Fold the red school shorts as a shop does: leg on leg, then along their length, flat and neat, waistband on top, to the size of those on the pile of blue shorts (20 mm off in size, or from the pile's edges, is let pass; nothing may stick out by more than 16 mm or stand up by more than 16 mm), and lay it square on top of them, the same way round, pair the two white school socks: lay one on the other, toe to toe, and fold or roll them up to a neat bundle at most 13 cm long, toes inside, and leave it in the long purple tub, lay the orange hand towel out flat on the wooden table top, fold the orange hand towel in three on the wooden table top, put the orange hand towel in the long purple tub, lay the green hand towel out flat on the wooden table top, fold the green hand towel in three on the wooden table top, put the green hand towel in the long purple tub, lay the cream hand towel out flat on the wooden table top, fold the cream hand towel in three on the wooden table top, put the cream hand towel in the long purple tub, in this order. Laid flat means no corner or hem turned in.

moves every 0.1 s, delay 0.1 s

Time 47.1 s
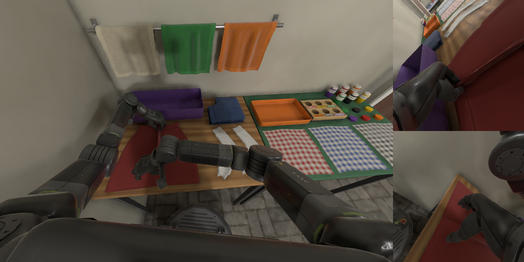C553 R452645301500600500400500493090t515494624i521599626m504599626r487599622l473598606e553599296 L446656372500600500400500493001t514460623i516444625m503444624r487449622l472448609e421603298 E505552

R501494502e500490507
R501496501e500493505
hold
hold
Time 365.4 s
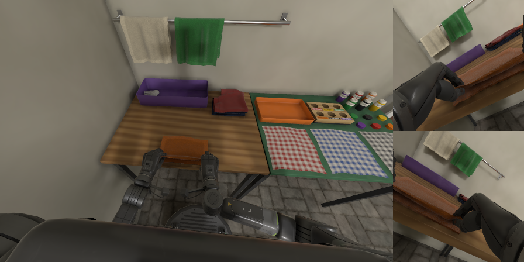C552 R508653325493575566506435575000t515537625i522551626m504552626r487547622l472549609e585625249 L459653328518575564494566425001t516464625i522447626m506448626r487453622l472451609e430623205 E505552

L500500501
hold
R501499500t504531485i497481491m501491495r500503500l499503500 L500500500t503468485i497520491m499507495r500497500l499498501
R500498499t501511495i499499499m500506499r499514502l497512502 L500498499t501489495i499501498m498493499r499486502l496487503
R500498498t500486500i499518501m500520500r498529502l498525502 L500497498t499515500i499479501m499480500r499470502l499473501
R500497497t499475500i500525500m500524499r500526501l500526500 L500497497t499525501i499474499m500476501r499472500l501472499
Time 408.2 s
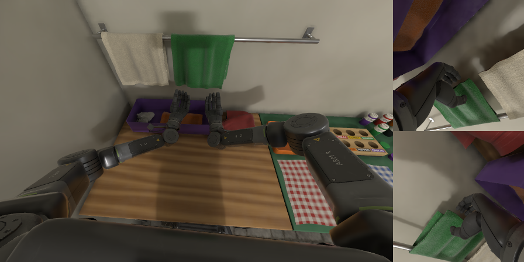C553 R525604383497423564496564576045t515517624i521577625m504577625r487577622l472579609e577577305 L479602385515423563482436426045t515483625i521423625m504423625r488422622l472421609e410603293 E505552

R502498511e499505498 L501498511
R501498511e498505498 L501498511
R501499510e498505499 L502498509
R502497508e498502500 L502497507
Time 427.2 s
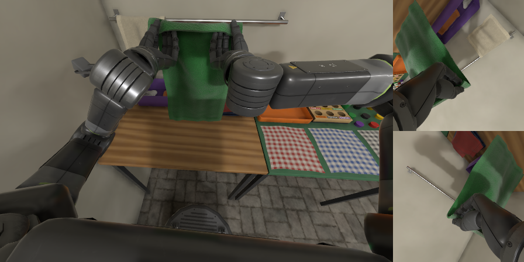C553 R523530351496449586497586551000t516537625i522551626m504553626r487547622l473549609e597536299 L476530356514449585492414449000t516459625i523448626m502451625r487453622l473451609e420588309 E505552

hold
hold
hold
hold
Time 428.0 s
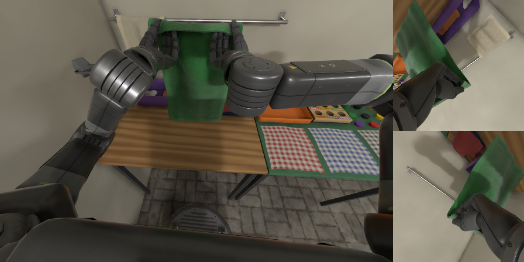C553 R523530351496449586497586551000t516537625i522551626m504553626r487547622l473549609e597536299 L476530356514449585492414449000t516459625i523448626m502451625r487453622l473451609e420588309 E505552

hold
hold
R499500503 L499500503
R499501507499500500500 L499501506499500500500
R498502510 L498503509
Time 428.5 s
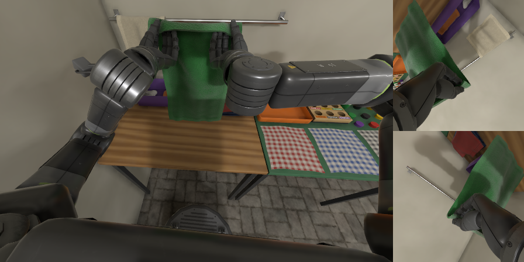C553 R522530352496449586497586551000t516537625i522551626m504553626r487547622l473549609e597536300 L475530357514449585492414449000t516459625i523448626m502451625r487453622l473451609e420588309 E505552

R498503510499500500500 L498502510499500500500
R498503512498500500500 L497503512498500500500
R498503513 L498503513
R498503515498500500500 L498504514498499501500
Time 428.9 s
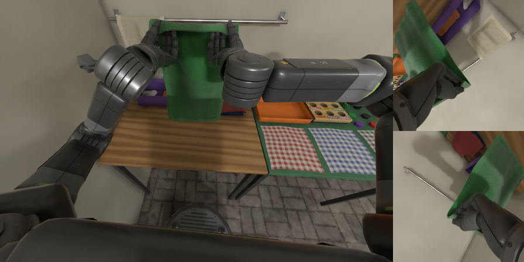C553 R521532358496451587497587549000t516537625i522551626m504553626r487547622l473549609e596537300 L474532363514451586492413452000t516459625i523448626m502451625r487453622l473451609e418589308 E505552

R497505515498499500500 L498504515498499501500
R497505517498499500500 L497504517498500500500
R497505518498500499500 L497505518498500500500
R497504519497500499500 L496505519498500500500e500502499
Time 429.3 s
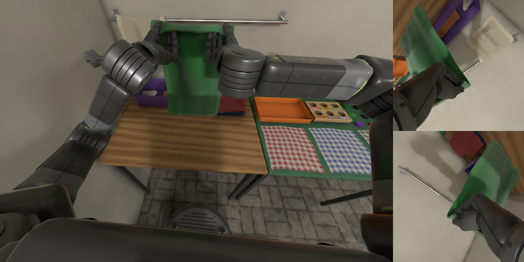C553 R520534366496453588498588547000t516538625i522551626m504553626r487547622l473549609e594538302 L473534370514454588493411454000t516459625i523448626m502451625r487453622l473451609e417589307 E505552

R497505520497500500500 L496505519497500501500e501501500
R497506520497500500500 L497506520497500501500
R497506520497499500500 L497505520498499500500
R497506521497499500500 L496505520498499500500
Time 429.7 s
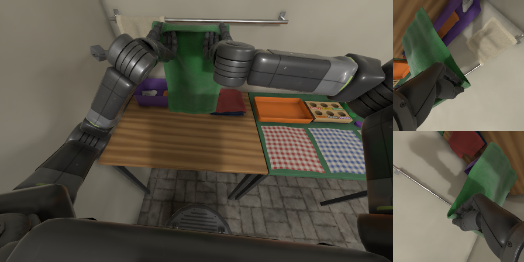C553 R519537374495457590498590543000t516538625i522552626m504553626r487547622l473549609e592539303 L472537378514457589494410457000t516459625i523448626m502451625r487453622l473451609e417589307 E505552

R497506522498500500500 L496505521497500500500
R497506521498500500500 L496506521497500501500
R496506521497500500500 L496506521497500501500
R497506521497500500500 L497506521497500500500
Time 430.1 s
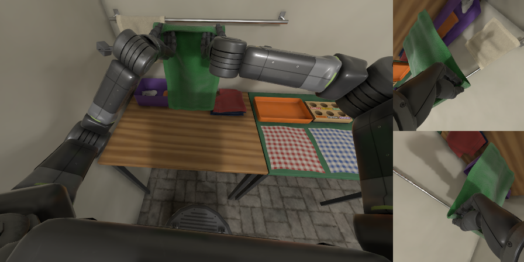C553 R517540384495461592498592539000t516538625i522552626m504553626r487547622l473549609e588541305 L470540388514461591495408461000t515459625i523448626m502451625r487453622l473451609e417587308 E505552

R496506521497499500500 L497506521497500500500
R497506521497499499500 L497506520498499500500
R497505520 L497505520498499501500e506498503
R498505519498500500500 L498505519497500501500
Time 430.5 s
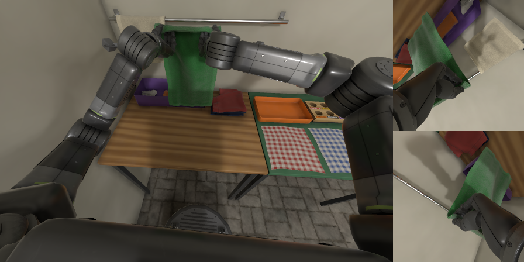C553 R516543394494464593498593536000t516538625i522552626m504553626r487547622l473549609e584542307 L469543397513464592495407464000t515459625i523448626m502451625r487453622l473451609e419586309 E505552

R498505518497500500500 L498504518
R498504517 L497504516498500500500
R497503517498500500500 L497504516498499500500
R498504515498500500500 L498504515498499500500
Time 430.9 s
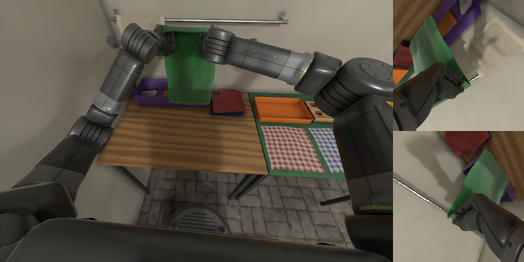C553 R515546401495467594498594533000t516538625i522552626m504553626r487547622l473549609e580543308 L468546404513467593496406467000t515459625i523448626m502451625r487453622l473451609e420585310 E505552

R498503514498499500500 L498504514498500500500
R499503512498499500500 L499503512498500500500
R499502511 L499502510
R499502509499500500500 L499502509499500500500
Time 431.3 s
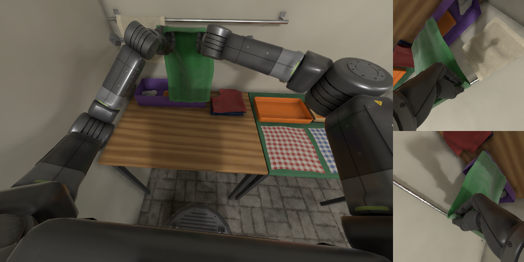C553 R514548408494470595498595530000t516538625i522552626m504553626r487547622l473549609e575543309 L466548411512470594496405470000t515459625i523448626m502451625r487453622l473451609e422582312 E505552

R499502508499500500500 L499501508499500500500
R499501504499500500500 L500500504
hold
hold
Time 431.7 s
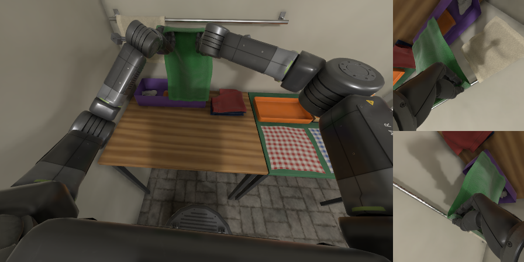C553 R513549410494471595498596529000t516538625i522552626m504553626r487547622l473549609e573544310 L466549414512470595496404471000t515459625i523448626m502451625r487453622l473451609e422582312 E505552

R502498498
hold
hold
hold
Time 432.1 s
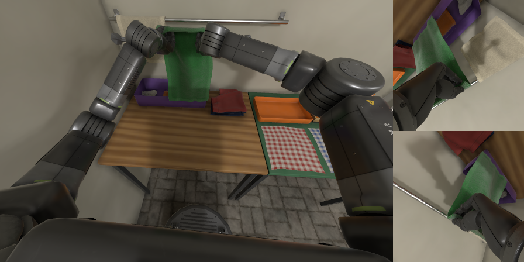C553 R513549410494471595498596529000t516538625i522552626m504553626r487547622l473549609e573544310 L466549413512470595496404471000t515459625i523448626m502451625r487453622l473451609e422582312 E505552

L501498499
hold
hold
hold
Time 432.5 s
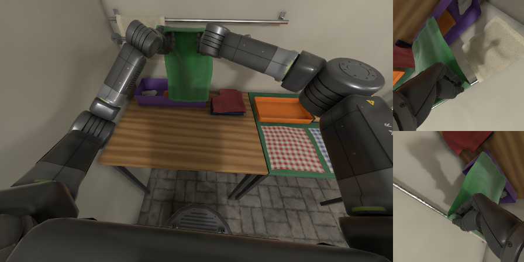C553 R513549410494471595498596529000t516538625i522552626m504553626r487547622l473549609e573544310 L466549414512470595496404471000t515459625i523448626m502451625r487453622l473451609e422582312 E505552

hold
hold
hold
hold
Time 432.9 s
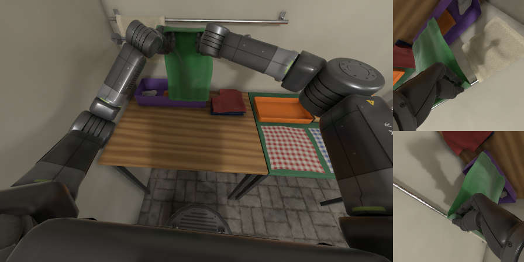C553 R513549410494471595498596529000t516538625i522552626m504553626r487547622l473549609e573544310 L466549414512470595496404471000t515459625i523448626m502451625r487453622l473451609e422582312 E505552

hold
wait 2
R501499499 L501499499
R501503499 L501503499499500501500
R501507500499500500500 L501507499
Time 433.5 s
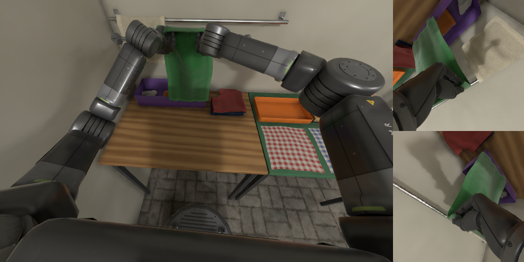C553 R513549410494471595498596529000t516538625i522552626m504553626r487547622l473549609e573544310 L466549414512470595496404471000t515459625i523448626m502451625r487453622l473451609e422582312 E505552

R501510500 L501510500499500500500
R501510501499500500500 L501510500499500500500
R501511500499500500500 L501511499499500500500
R501511500498500500500 L500511499499500500500
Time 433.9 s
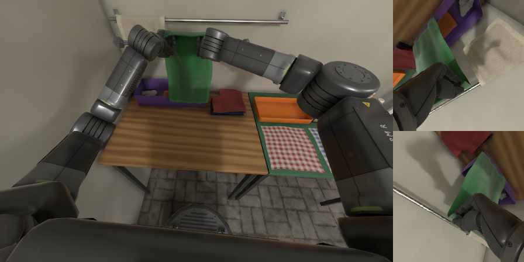C553 R513553411494472596498596528000t516538625i522552626m504553626r487547622l473549609e573546310 L466553414512472595496404472000t515459625i523448626m502451625r487453622l473451609e422583312 E505552

R501512499 L501512499499500500500e503508497
R501512499498500500500 L501512499498500500500
R501513499 L501514499498500500500
R501513499499500500500 L500513499
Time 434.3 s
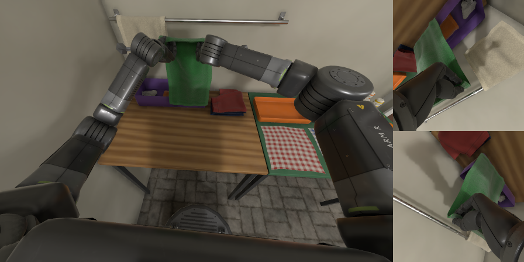C553 R513559411494475597498597525000t516538625i522552626m504553626r487547622l473549609e573549310 L466559414512474596496403475000t515459625i523448626m502451625r487453622l473451609e422586310 E505552

R500513499498500500500 L501513499498500501500
R500512498 L501513499
R501512498498500500500 L501512498498500500500
R501513496498500500500 L500513497498500500500
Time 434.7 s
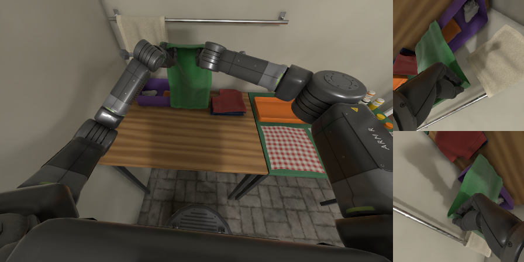C553 R513565411494477597498597523000t516538625i522552626m504553626r487547622l473549609e572551310 L466565414513477596497403477000t515459625i523448626m502451625r487453622l473451609e422588309 E505552

R501512492498500500500 L500512495498500500500
R500512488498500500500 L500513491
R500511485 L500512486498499500500
R499511482498500500500 L500512483498499501500
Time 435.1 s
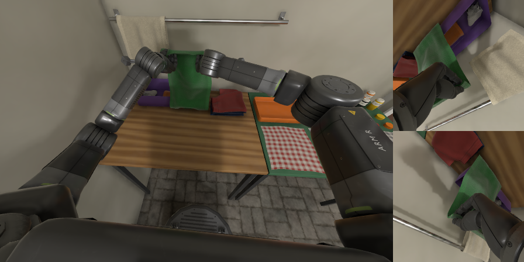C553 R513571408494480598498598520000t516538625i522552626m504553626r487547622l473549609e574554310 L466571412512479597497402479000t515459625i523448626m502451625r487453622l473451609e420592306 E505552

R499512480498500499500 L500511481498499501500
R499512480498500499500e507503498 L499512480498499500500
R499513481498500500500e505502499 L499512480498498500500
R499512482498500500500 L499513482498498500500
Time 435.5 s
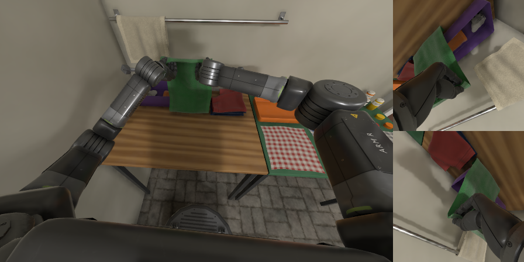C553 R512576401494483598499598517000t516538625i522552626m504553626r487547622l473549609e577555309 L465577405511482598498402482000t515459625i523448626m502451625r487453622l473451609e417596303 E505552

R499512482498500500500 L499513482498499500500
R499513482497500500500 L500513482497499500500e497511490
R499513481497500500500 L500513481497499501500
R499513481497500500500 L500512481497499500500
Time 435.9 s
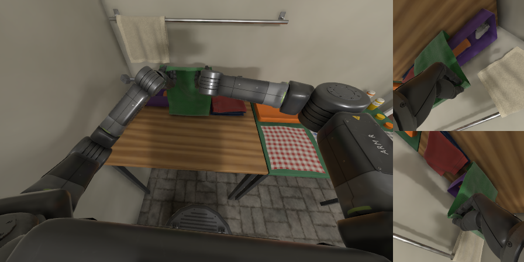C553 R512582394494486599499599514000t516538625i522552626m504553626r487547622l473549609e580557308 L465583398509486599498401486000t515459625i523448626m502451625r487453622l473451609e416600299 E505552

R499513481498501500500 L499513480498499500500
R499513481498501500500 L499513480498499500500
R499513480497500500500 L499514480497499501500
R499514480497500500500 L499513481497499501500
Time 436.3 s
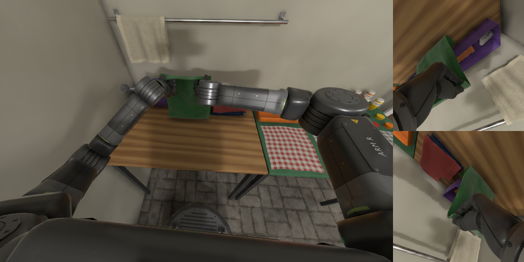C553 R511587387494489599499599511000t516538625i522552626m504553626r487547622l473549609e580559308 L464588391508489599499401489000t515459625i523448626m502451625r487453622l473451609e413602295 E505552

R499514480497500500500 L499513480497499500500
R499514480497500500500 L499514480497499500500
R499514480497500500500 L499514480497499500500e497510487
R499515479497500500500 L499514480497498500500
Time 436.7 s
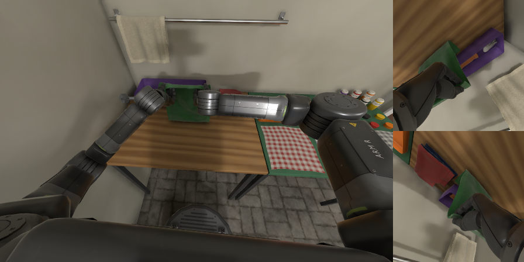C553 R510594378494494600499600506000t516538625i522552626m504553626r487547622l473549609e582563307 L463595382507494600500400494000t515459625i523448626m502451625r487453622l473451609e410606289 E505552

R499514480498500500500 L499514480497498500500
R499514480498500500500 L499515480497499500500
R499515480497500499500 L499515480497499500500
R499515480496500499500 L499515480497498500500
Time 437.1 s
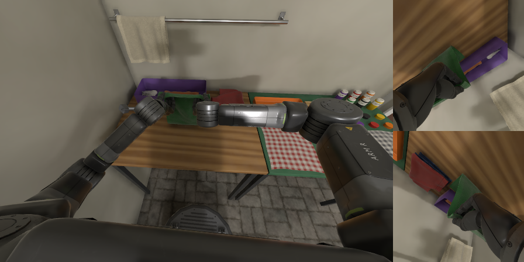C553 R509600372494497600499600503000t516538625i522552626m504553626r487547622l473549609e583565306 L463601375505497600500400497000t515459625i523448626m502451625r487453622l473451609e409609285 E505552

R499515480497500500500 L499515480497498501500
R499515480497500500500 L499515480497498501500
R499515480497500500500 L499515480497499500500
R498515481497500500500 L500515480497499500500
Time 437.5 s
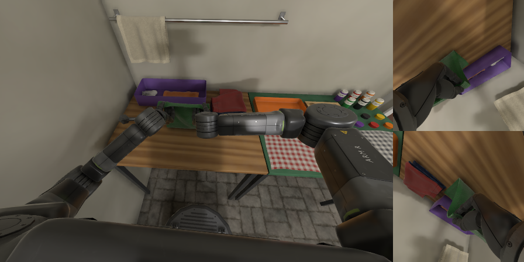C553 R509608363494502600500600498000t516538625i522552626m504552626r487547622l473549609e583570305 L462609366502502600500400502000t515459625i523448626m502451625r487453622l473451609e407612279 E505552

R499516481497500500500 L499515481497499500500
R499515481497500500500 L499515481497499500500
R499515481497500500500 L499515481497499500500e498507485
R499514481497500500500 L499514481497499500500
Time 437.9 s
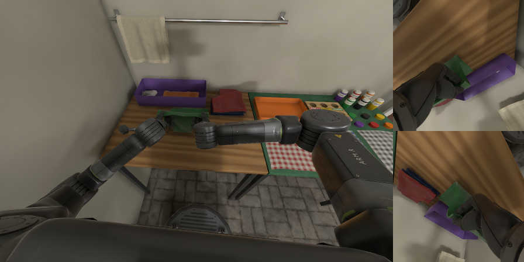C553 R508614356494506600500600494000t516538625i522552626m504552626r487547622l473549609e582573305 L461615360501506600500400506000t515459625i523448626m502451625r487453622l473451609e405613275 E505552

R499514482497500500500 L499514482497500500500
R499514482497500500500 L499515482497500500500
R499514482497500499500 L499515482496500500500
R499515482497500500500 L499514483496500500500
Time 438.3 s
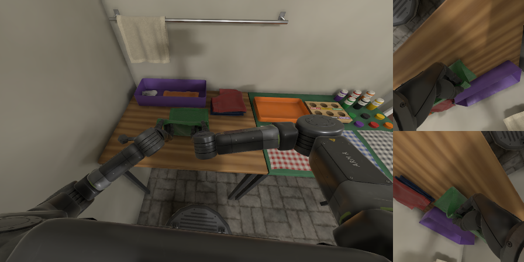C553 R507621348493511599501599489000t516539625i522552626m504552626r487547622l473549609e581578304 L461622351501511599500401511000t515459625i523448626m502451625r487453622l473451609e403615268 E505552

R499514483497500500500 L499514484497500500500
R499513484497500500500 L500514484497500500500
R499513484497500500500 L500513484497500500500
R499514484497500500500 L499513484497500500500
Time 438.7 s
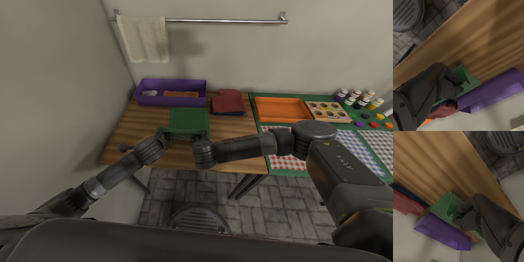C553 R507627342494515599501599485000t516539625i522552626m504552626r487547622l473549609e581581303 L460628346501515599500401515000t515459625i523448626m502451625r487453622l473451609e401616264 E505552

R499514485497500500500 L499513485498500500500
R500513486 L499514486498500500500
R500513487498501500500 L500513486497500500500
R500513487497500500500 L500512487
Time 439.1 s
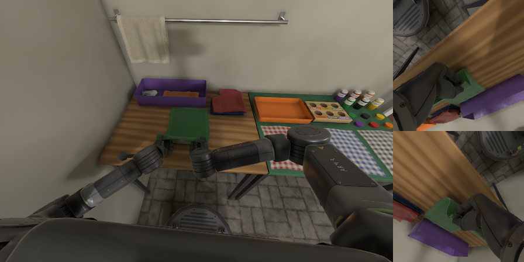C553 R506633336493518598501598482000t516539625i522552626m504552626r487547622l473549609e580585301 L459634340501519598500402519000t515459625i523448626m502451625r487453622l473451609e399616259 E505552

R500513488497500500500 L499512487498500500500e499502488
R500512488498500500500 L499512488498500500500
R499512489498500500500 L500511488498500500500
R499511489 L500511488498500501500
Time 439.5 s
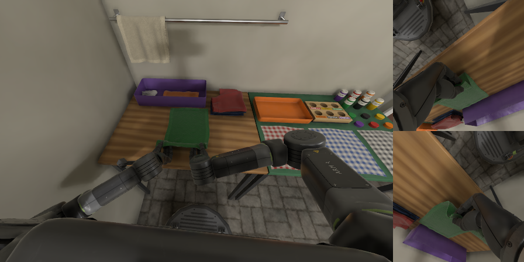C553 R506639330494522597501598478000t516539625i522552626m504552626r487547622l473549609e578589300 L459640334501522598500402522000t515459625i523448626m502451625r487453622l473451609e398616254 E505552

R500511490498500500500 L500511489498500501500
R500511490m501488494 L499510490498500500500
R500511492498500500500 L499509490
R500510492 L500509491499500500500
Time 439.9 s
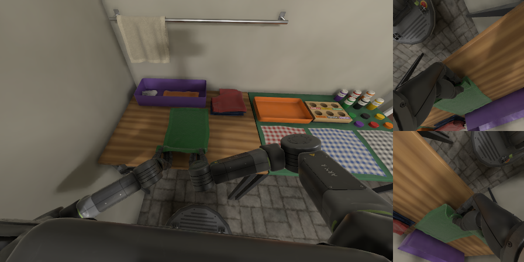C553 R505643327494524597501597476000t516539625i522553626m505552626r487547622l473549609e578592298 L459644330501524597500403524000t515459625i523448626m502451625r487453622l473451609e397616251 E505552

R500510492 L500509492499500500500
R500509492499500500500 L500509492498500500500
R501509493498500500500 L500508492
R501508494 L500507493
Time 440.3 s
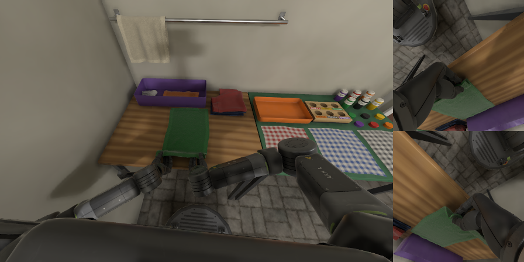C553 R505648323494526596501597474000t517539625i522553626m506552626r487547622l473549609e577595297 L458648326501526596500404526000t515459625i523448626m502451625r487453622l473451609e396616248 E505552

R501508495499500500500 L500507493499500500500
R500507495 L500506494
R500504497499500500500 L501504496
L501501499
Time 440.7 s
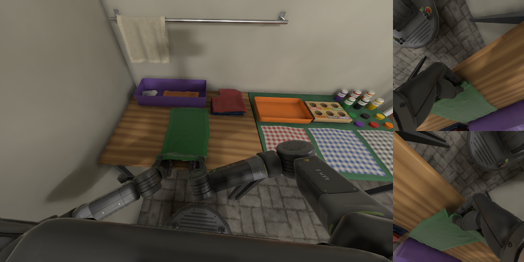C553 R505651321494527596501596473000t517539625i522553626m506552626r487547622l473549609e576596296 L458651323501527596500404527000t515459625i523448626m502451625r487453622l473451609e395616246 E505552

hold
hold
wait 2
R502500501 L501499501
hold
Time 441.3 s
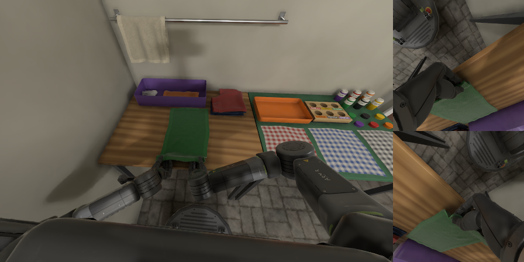C553 R505652321494528596501596472000t517539625i522553626m506552626r487547622l473549609e576596296 L458652323501527596500404527000t515459625i523448626m502451625r487453622l473451609e396616246 E505552

L501500501
hold
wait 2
R501499501t503533483i497479490m499489494r500502500l499501500 L500498500t504468484i496520491m503507496r500499500l500499500
R501498501t500517492i499495497m499498497r500508500l499505500 Lt502485492i498507496m502499498r500493500l499493501
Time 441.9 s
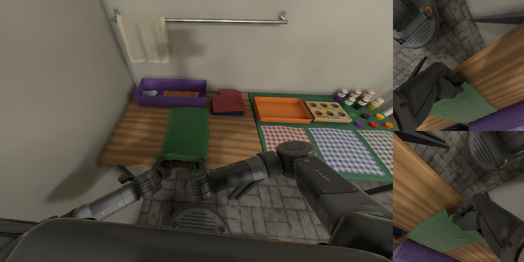C553 R505652321494528596501596472000t517539625i522553626m506552626r487547622l473549609e576596296 L458652323501527596500404527000t515459625i523448626m502451625r487453622l473451609e396616246 E505552

Rt499498498i499506499m498508499r500514500l499513501 L501498500t500505499i499493499m501489500r500486500l499487500
R501498500t498490500i499508499m498511500l500515500 L501498500t500513500i499489499m500489500r500488500l500485500
Rt498488501i499511499m499510500r501508500l500510500 L501498500t500515501i498488499m500487501r500493499
R500500500t499490501m499513501r500506500l501506499 Lt500511501m501486502r500494500l501494500
